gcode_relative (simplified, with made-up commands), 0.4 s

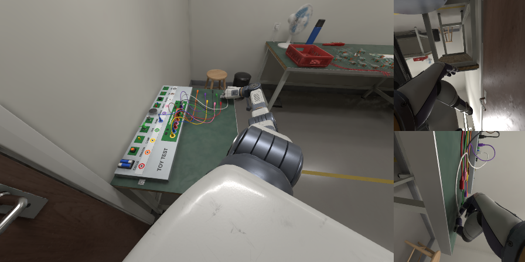R 389 -840 755, 57 -54 -62, 73 67 8, 1, tips 17 34 106, 19 56 108, 7 43 69, -10 41 61, -21 40 55. L 92 277 596, 68 -20 70, -24 85 47, 96, tips 15 12 123, 21 -106 124, 4 -106 125, -13 -107 122, -28 -104 102. Base. Head -55 48. Camera 95 -65 1290, 38 -54 -75, -82 -57 0

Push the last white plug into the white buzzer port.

T1 G91 G1 X43.3 Y43.5 Z66.1 A11.7 B3.5 C-5.7 S0.0
T1 M100 (thumb) -0.1 -4.9 2.5
T1 M100 (index) -0.6 5.1 3.3
T1 M100 (middle) 0.1 0.1 -3.0
T1 M100 (ring) 0.1 0.5 -3.1
T1 M100 (little) -0.5 1.0 -2.4
